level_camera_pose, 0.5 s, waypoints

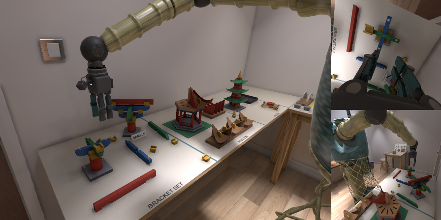R -234 282 632, 0 100 0, -72 0 70, 43. Camera 502, 1 38 92, 100 -3 0
R441570408500600500428500570043

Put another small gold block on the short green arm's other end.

R438567443500600500423501564045
